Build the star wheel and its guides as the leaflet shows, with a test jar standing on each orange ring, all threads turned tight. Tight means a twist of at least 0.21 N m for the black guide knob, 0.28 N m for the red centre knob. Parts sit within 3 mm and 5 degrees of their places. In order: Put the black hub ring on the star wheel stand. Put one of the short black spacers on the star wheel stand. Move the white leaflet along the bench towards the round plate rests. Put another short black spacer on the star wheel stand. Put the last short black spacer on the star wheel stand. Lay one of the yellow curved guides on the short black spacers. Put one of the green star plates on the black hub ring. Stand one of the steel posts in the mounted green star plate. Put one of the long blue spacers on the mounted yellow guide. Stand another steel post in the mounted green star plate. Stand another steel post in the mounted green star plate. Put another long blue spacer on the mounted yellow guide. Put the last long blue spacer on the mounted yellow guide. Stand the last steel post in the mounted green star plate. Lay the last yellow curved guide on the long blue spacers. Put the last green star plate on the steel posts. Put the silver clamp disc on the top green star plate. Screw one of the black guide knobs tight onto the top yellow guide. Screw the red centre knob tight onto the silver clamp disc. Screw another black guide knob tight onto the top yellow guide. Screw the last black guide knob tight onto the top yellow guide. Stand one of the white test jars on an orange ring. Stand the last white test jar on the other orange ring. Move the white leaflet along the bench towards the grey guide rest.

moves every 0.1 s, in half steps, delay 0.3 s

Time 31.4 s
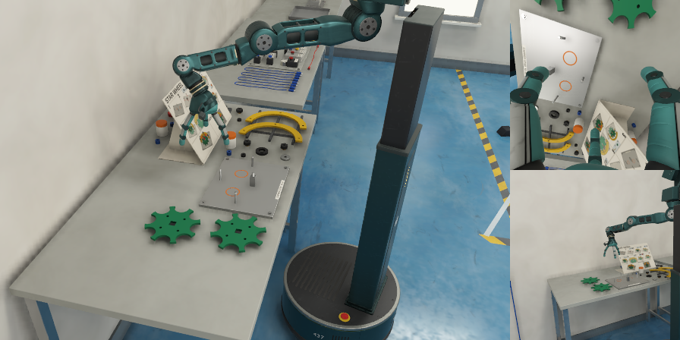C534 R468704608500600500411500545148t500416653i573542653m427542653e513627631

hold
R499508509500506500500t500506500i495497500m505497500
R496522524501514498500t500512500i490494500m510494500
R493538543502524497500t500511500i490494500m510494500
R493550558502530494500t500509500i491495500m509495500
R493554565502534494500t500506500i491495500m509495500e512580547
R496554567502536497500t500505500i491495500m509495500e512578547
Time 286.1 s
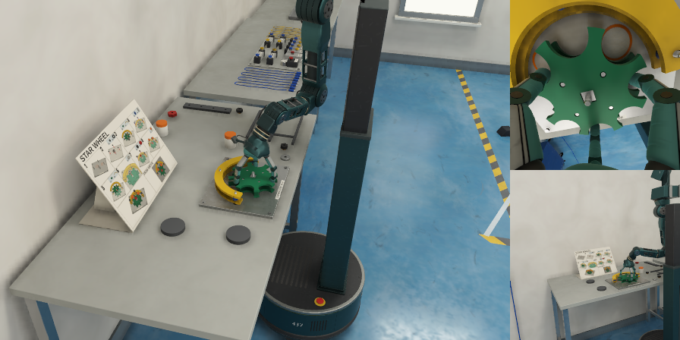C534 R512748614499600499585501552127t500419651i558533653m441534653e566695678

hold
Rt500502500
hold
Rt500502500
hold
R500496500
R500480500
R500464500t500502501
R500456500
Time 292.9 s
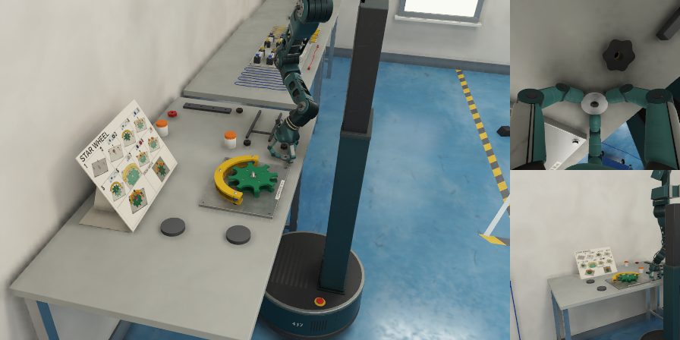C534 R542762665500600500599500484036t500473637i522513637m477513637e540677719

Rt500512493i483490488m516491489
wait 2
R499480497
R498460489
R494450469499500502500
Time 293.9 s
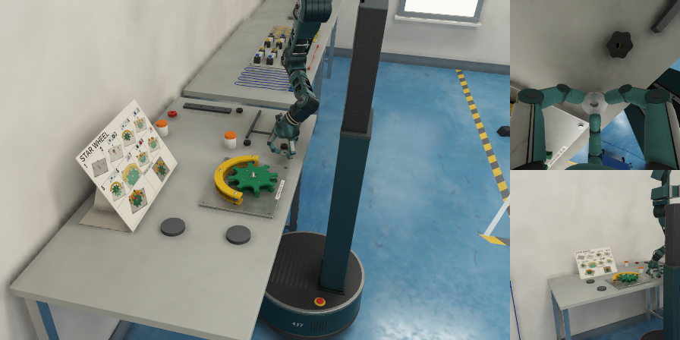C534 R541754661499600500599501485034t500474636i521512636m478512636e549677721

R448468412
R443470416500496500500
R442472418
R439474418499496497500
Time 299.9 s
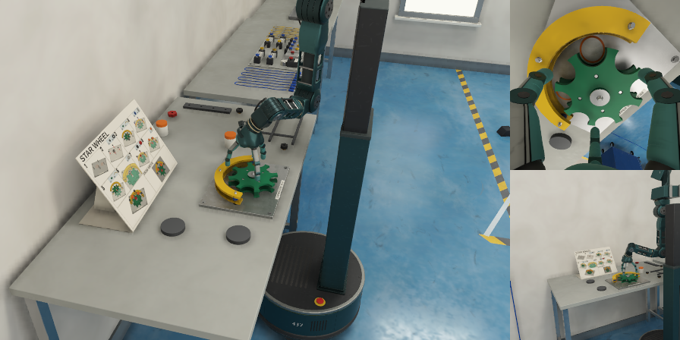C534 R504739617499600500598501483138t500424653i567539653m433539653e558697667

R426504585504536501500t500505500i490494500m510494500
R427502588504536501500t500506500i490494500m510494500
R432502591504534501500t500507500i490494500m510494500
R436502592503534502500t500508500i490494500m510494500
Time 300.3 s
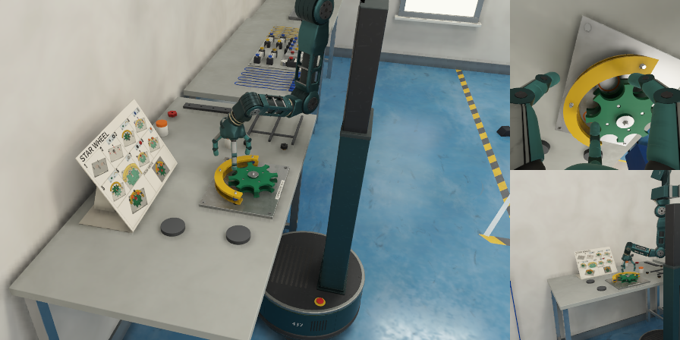C534 R488739633500600500591500458113t500433653i555532653m445532653e556696665

R439502594503534502500t500509500i490494500m510494500
R444500598502534501500t500509500i490494500m510494500
R449496601502532501500t500509500i496497500m504497500
R453496603502532501500t500509500i495497500m505497500
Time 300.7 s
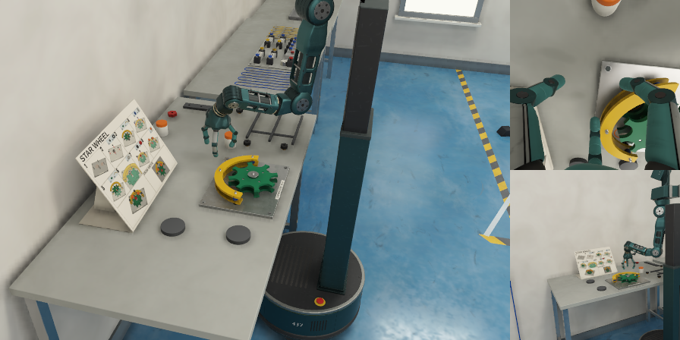C534 R474740652500600502577501437088t500441653i543525653m457525653e549696663

R463496605503532499500t500512500
R475498609503532499500t500502499i497498499m503498499
R493502611502532501500t500509498i487493496m513492496
R505504612502530501500t500504500i499500500m501500500
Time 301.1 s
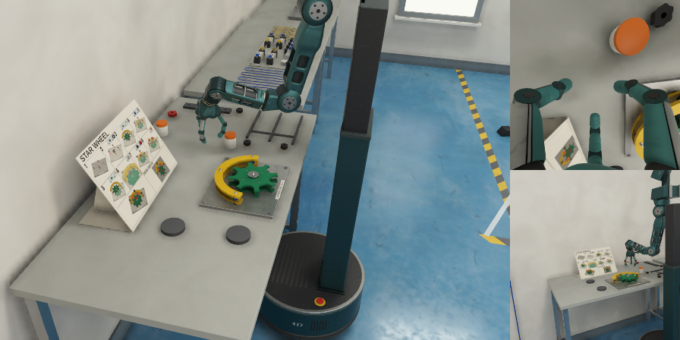C534 R464739673500600502560501420069t500453653i535520653m464521653e540695664

R518504610502528501500t500508499i493496499m507496499
R526504609502528501500t500501501i505503502m494503502
R533506606502528501500
R535504605502526501500i505503501
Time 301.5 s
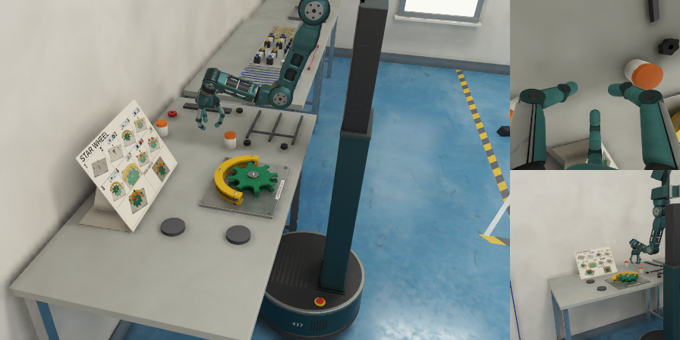C534 R462740697501600502541501409053t500461652i529517651m471517651e534693669

R541502604501526498500
R544500604501526498500
R546498603500524500500
R549500600500524500500
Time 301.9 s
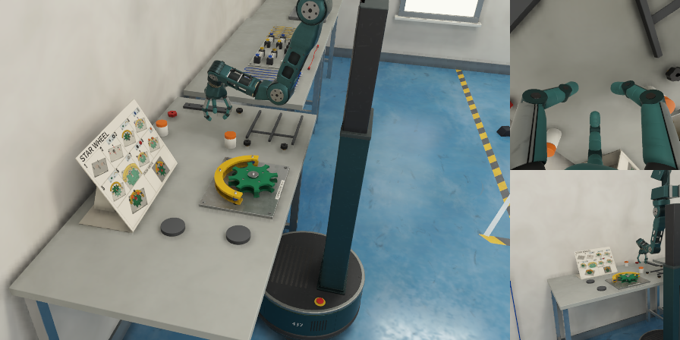C534 R470741719501600501522501402059t500462653i532519653m467519653e534693676

R551500599502524501500
R553502598502524501500
R553506593499522502500
R549512585499520502500
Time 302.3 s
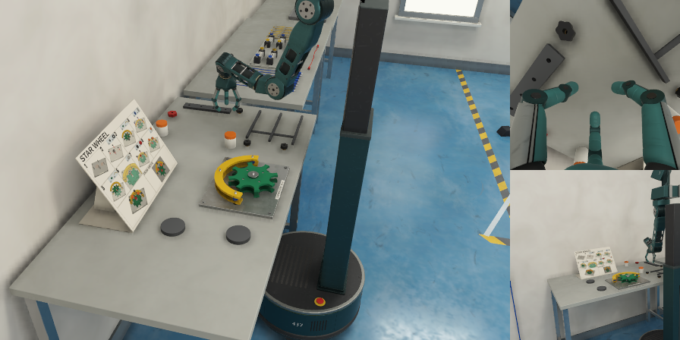C534 R480741741501600500504500400059t500462653i533519653m467519653e533691683

R537524561500514500500
R520530535503508499500
R508522513
hold
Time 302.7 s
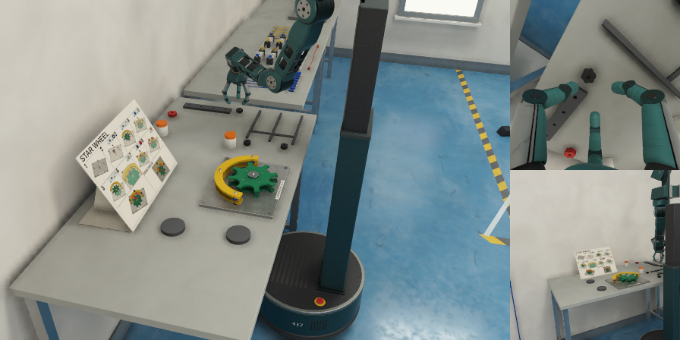C534 R490743759500600499488499401060t500462653i533519653m467519653e533689693

R501500498500500500500
hold
R500500500
R500504500t500503500i497498500m503498500
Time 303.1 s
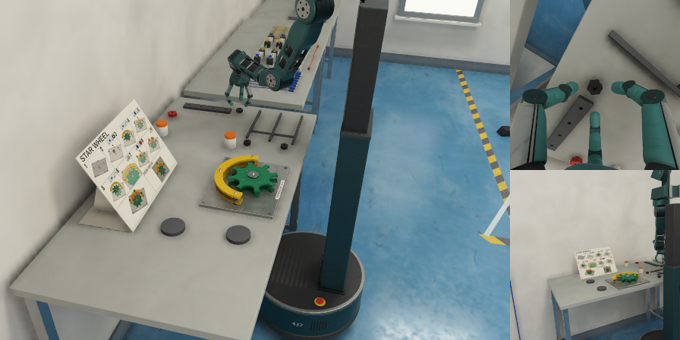C534 R492747762500600500486500401060t500462653i533519653m467519653e533688695

R498518499500494500500t500506500i495497500m505497500
R498530499500488500500
R500534500500488500500t500506500i495497500m505497500
R500532500500492500500t500506500i495497500m505497500
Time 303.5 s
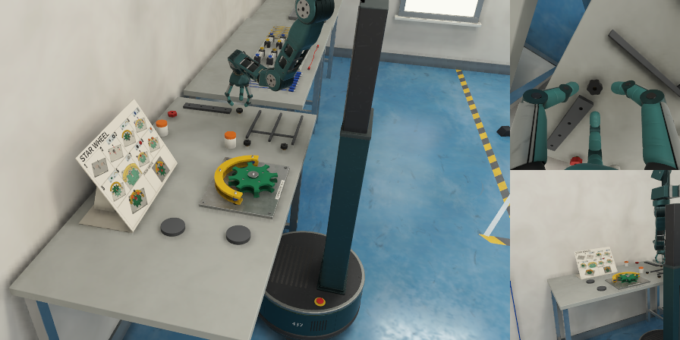C534 R492747762500600500487500401056t500464653i532518653m468518653e533688695

R500530500t500506500m505497500
R500528500t500506500i495497500m505497500
Rt500505500i495497500m505497500
R498506499t500505500m505497500
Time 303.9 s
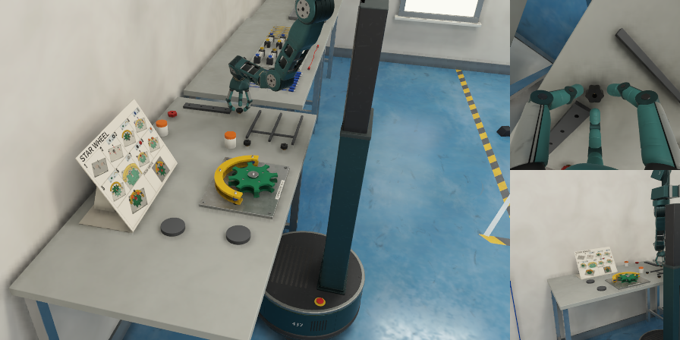C534 R492754762500600500494500400042t500472653i526515653m474515653e533688695

Rt500505500i495497500m505497500
Rt500505500i495497500m505497500
Rt500505500i495497500m505497500
Rt500503498i496498498m504498498
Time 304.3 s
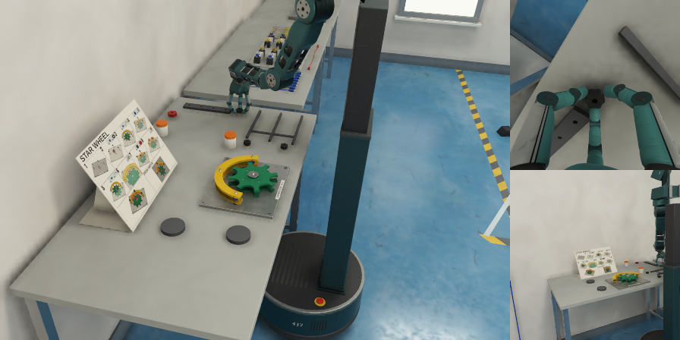C534 R492757762500600500494500400029t500478653i520512653m480512653e533688695

Rt500509495i488493493m512493493
Rt500515492i481489488m520489488
Rt500517492i479488487m522487487
Rm521488487
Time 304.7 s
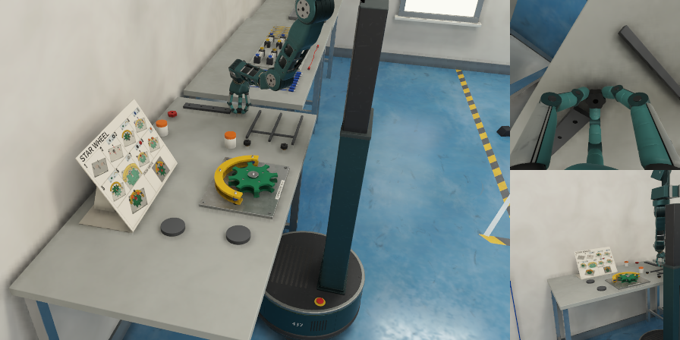C534 R492757762500600500494500400024t500481653i518510653m482510653e533688695

R500496500500498500500
R496480495500496500500t500516492
R487466484500494500500
R463470458499484497500
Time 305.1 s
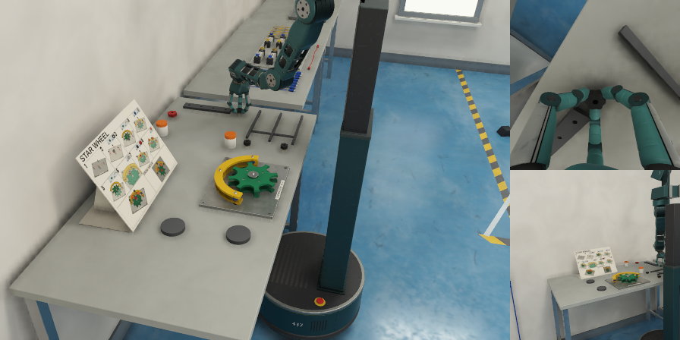C534 R492757762500600500494500400021t500482652i517510652m483510652e533688695

R443484433498474496500
R434496415498468496500
R435502406498464496500
R440504400497464498500
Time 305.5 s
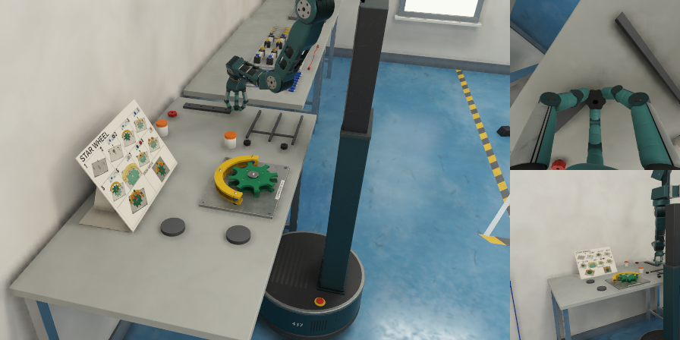C534 R487752756501600500503500400021t500482652i517510652m483510652e533689693

R442502399497464498500
R449502396497464498500
R452500396497464498500
R456498393496464499500
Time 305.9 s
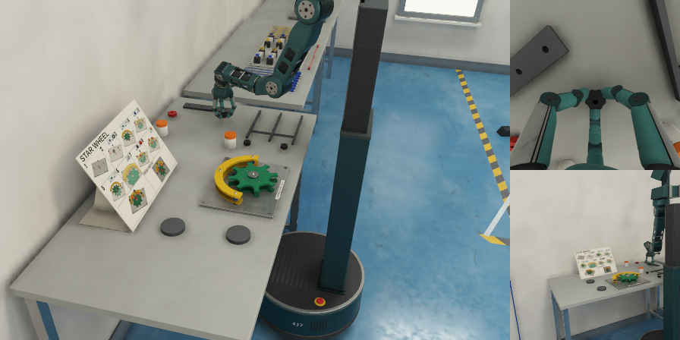C534 R473752736504600499528498404021t500482652i517510652m483510652e531690685

R461496390496464499500
R468494390497462501500
R474492388497462501500
R479492387498462499500
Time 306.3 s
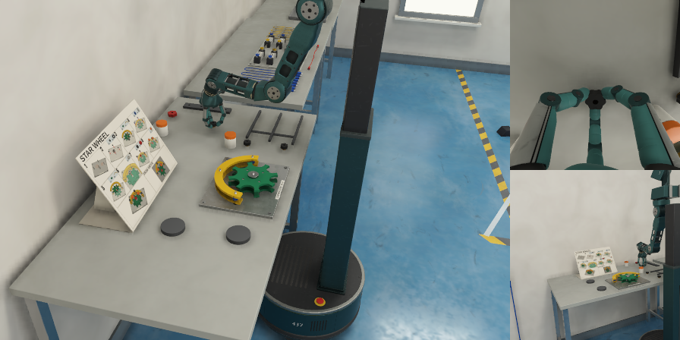C534 R464752714506600499552496415021t500482652i517510652m483510652e531692678

R483490385498462499500
R490488385497462501500
R496488387496462499500
R503486387497462501500
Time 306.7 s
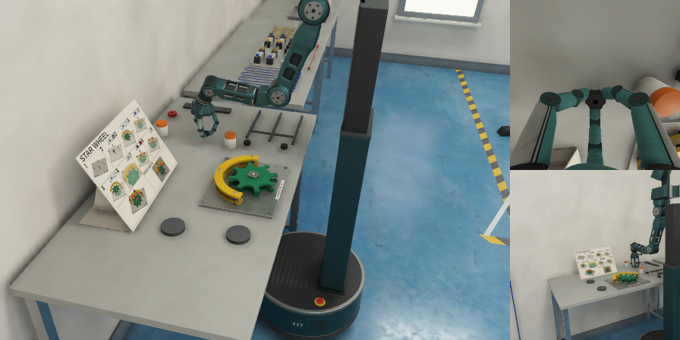C534 R458750690507600500573495432021t500482652i517510652m483510652e533693671

R509484386497460501500
R516486386497460501500
R520484388497460501500
R525482391497460501500
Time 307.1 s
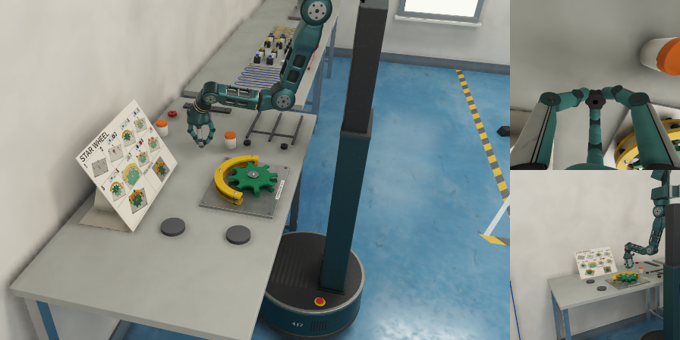C534 R458747666506600501589495455021t500482652i517510652m483510652e535693665

R531480393496460502500
R537480397498462503500
R542480398498462503500
R547478401496460502500
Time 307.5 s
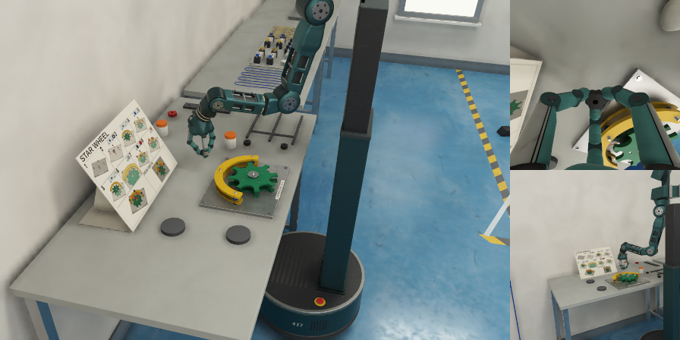C534 R462744643505600502599495484021t500482652i517510652m483510652e538694661

R552478405496460502500
R556478410496462502500
R554482419496464502500
R548486436497470501500
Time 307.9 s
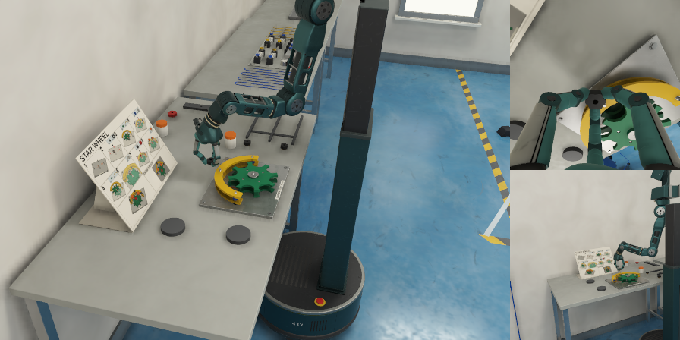C534 R472739622502600502599497512021t500482652i517510652m483510652e542695658

R537490455500478500500
R521494476498488499500
hold
R500500500
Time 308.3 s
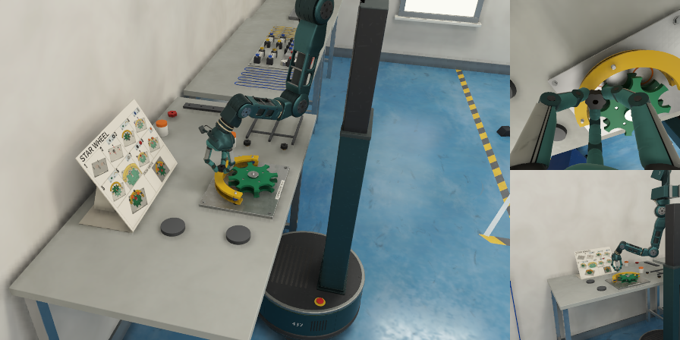C534 R482736606500600501593499536021t500482652i517510652m483510652e545695655

hold
hold
hold
B500500495
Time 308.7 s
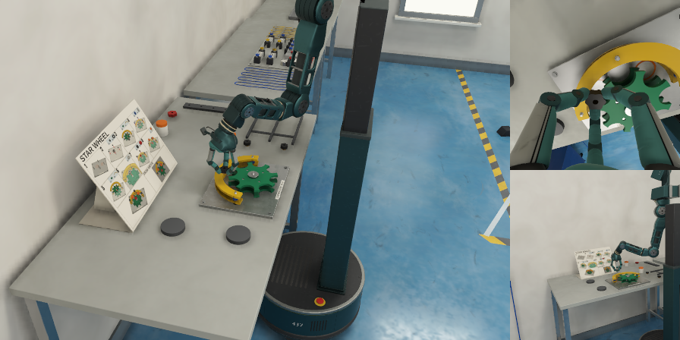C534 R484735604501600500592499539021t500482652i517510652m483510652e546695655

B500500482
B500500463
R499500502 B499500446
R498500503 B499500438
B499500439
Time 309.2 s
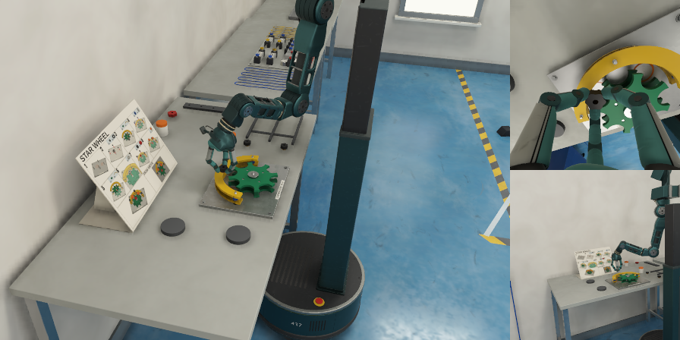C534 R482735607501600500593499536021t500482652i517510652m483510652e545695656

B500500448
B500500464
B500500483
R499500497
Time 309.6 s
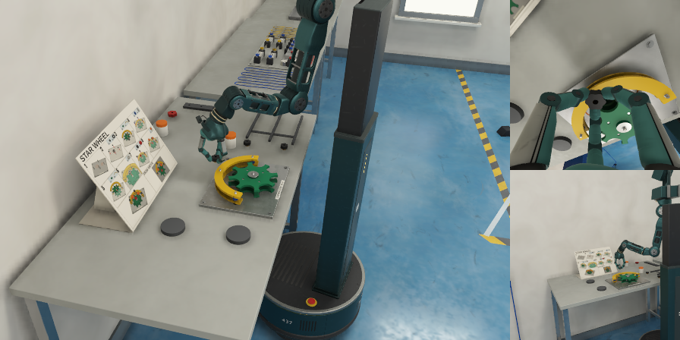C534 R474735624501600500598499519021t500482652i517510652m483510652e545695661

hold
R501498498502500501500
hold
hold
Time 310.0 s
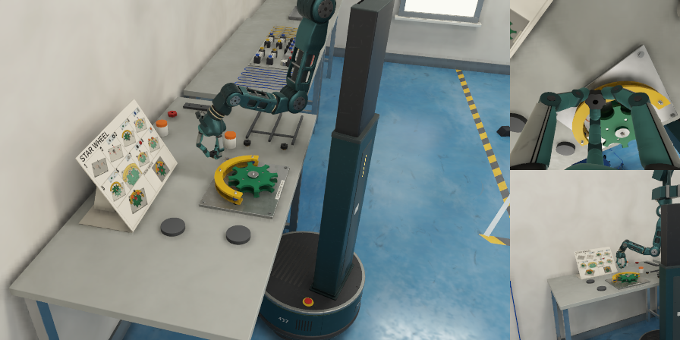C534 R472735629501600500599499515021t500482652i517510652m483510652e545695663

hold
R509496487500494500500
R522494471500486500500
R531502461500482500500
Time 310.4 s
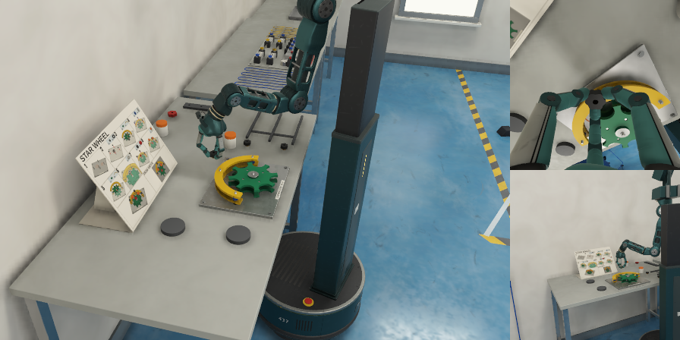C534 R472735629500600500599500515021t500482652i517510652m483510652e545695663

R531514461500482500500
R521526473500488500500
R509530487498494499500
R502522497
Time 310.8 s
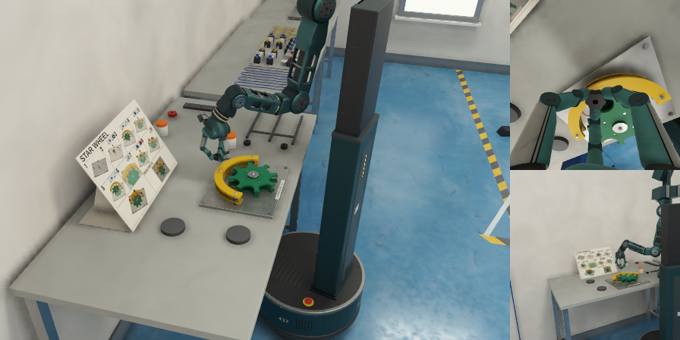C534 R477735623500600501597500524021t500482652i517510652m483510652e546695663

hold
hold
hold
hold
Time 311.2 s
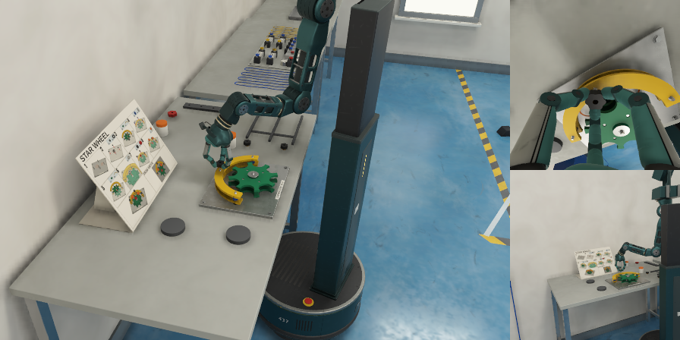C534 R479740620501600500596499528021t500482652i517510652m483510652e548695663

R500506500
R500514500501500503500
R500516500
R500512500500508500500
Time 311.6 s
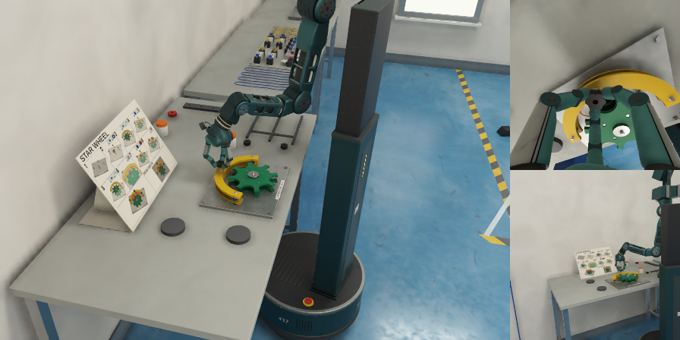C534 R479740620501600500596499528021t500482652i517510652m483510652e548695663

R500508500500544500500
R500504500500586500500
R501502498500608500500
R501502498500614500500
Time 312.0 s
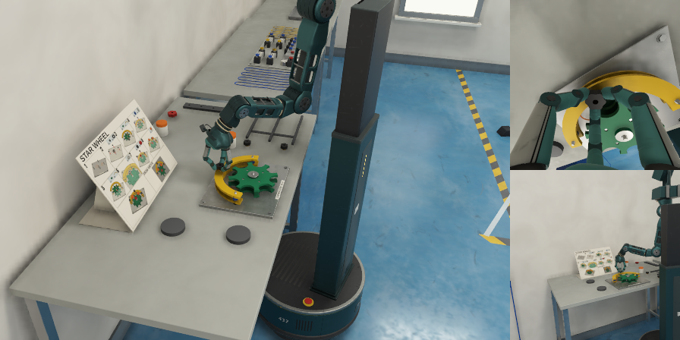C534 R479743620500600500597500523021t500482652i517510652m484510652e549695663

R501502498500614500500
R501502498501608498500
R501498498501570498500
R501494498
